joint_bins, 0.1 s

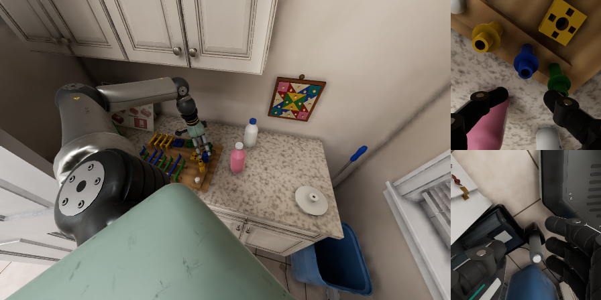R joints 12 30 -122 49 4 -17 27, 60 -326 559, -1 0 -100, 0 100 0, 40, tips 0 -30 145, 23 28 146, 0 28 146, -23 28 146. L joints 113 91 -121 102 -73 2 -19, 415 533 1095, 13 -11 -99, 49 87 -3, 35, tips 0 27 145, 23 -103 129, 0 -26 147, -23 -103 129. Torso joints 938. Base. Head 45 48. Camera 108 57 1663, 47 47 -74, 70 -71 0

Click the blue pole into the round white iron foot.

128 128 128 128 128 128 128 81 128 128 128 128 128 128 128 128 128 128 128 128 128 128 128 127 128 129 128 72 128 128 128 128 128 128 128 128 128 128 128 128 128 128 128 128 128 128
